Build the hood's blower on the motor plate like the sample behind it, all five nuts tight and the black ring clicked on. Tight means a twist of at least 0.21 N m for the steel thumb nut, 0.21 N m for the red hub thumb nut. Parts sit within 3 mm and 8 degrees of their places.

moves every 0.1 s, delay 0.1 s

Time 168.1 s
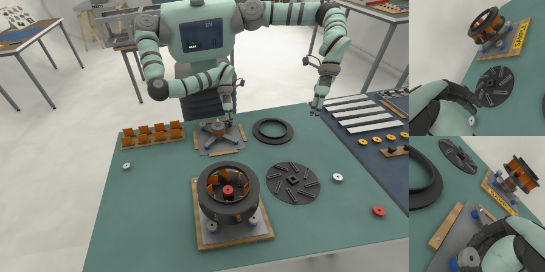C542 R515648438500600501494501400025t513520605i521557606m505558606e446601436 L588616403500600500539500592047t512491604i520431605m505431606e621565493

R499498501500489499500t500498500i500503500m500503500
R499498501500477499500t500494500i500506500m500506500
R499499501500464500500t500496500i499505500e473485489
R498499501500455500500
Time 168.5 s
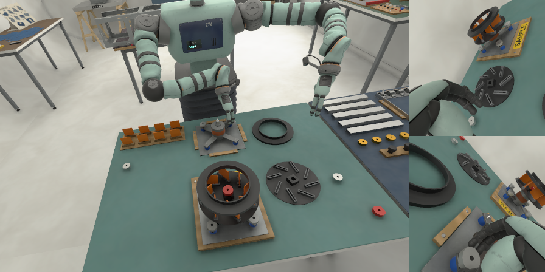C542 R515648438500600501520501402033t513517605i521562606m505562606e441601435 L588616403500600500539500592047t512491604i520431605m505431606e621565493

R499498501500450500500e466471486
R499498501500448499500
R499498501501448499500
R499498501501448500500e488459489
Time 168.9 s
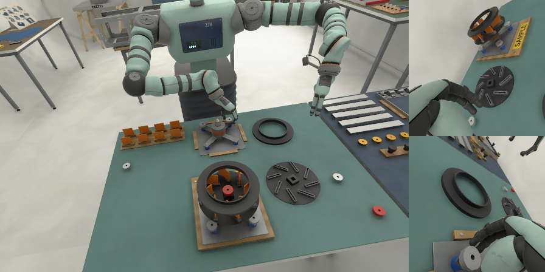C542 R515648438499600500582501442036t513515605i520564606m505564606e428590429 L588616403500600500539500592047t512491604i520431605m505431606e621565493

R499498501501450500500
R499498500501460499500
R500498500501471499500e525452493
R499498500501475500500e532453496
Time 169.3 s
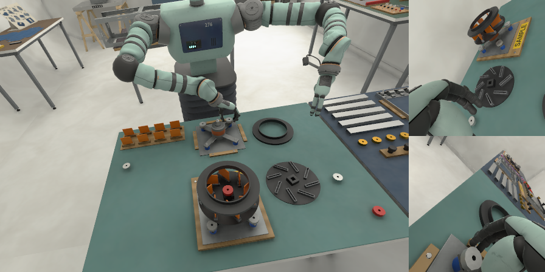C542 R515648438499600500600501506036t513515605i520564606m505564606e427572425 L588616403500600500539500592047t512491604i520431605m505431606e621565493

R499497498500477500500e517482499
R500498499499470500500
R499499502500456500500
R498498502501449500500
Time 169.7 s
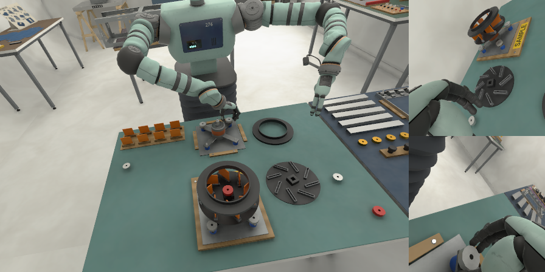C542 R515648438499600499588502547036t513515605i520564606m505564606e433565424 L588616403500600500539500592047t512491604i520431605m505431606e621565493

R499498502501448499500
R500498502501448500500
R500498502500448500500e547505506
R500498502499448500500
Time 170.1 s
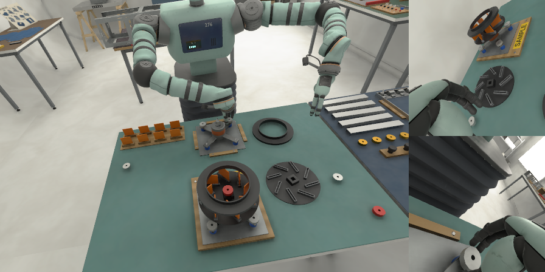C542 R515648438500600500529500596036t513515605i520564606m505564606e441579427 L588616403500600500539500592047t512491604i520431605m505431606e621565493

R499498502499448500500
R498499501499448501500
R499499501498448501500
R499499501498448500500e534495514
